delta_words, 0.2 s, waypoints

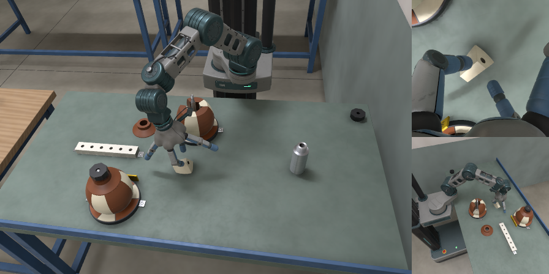R -158 855 689, 20 98 -1, -7 1 -100, 40, tips 0 -29 158, 124 0 138, 0 29 158, -124 0 138. Base. Camera 1785, -6 74 67, 100 9 0

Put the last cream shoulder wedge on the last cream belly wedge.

R left 2 down 2 ccw 1 tipright 4 close 1t500501500i499500501m500500500r501500500
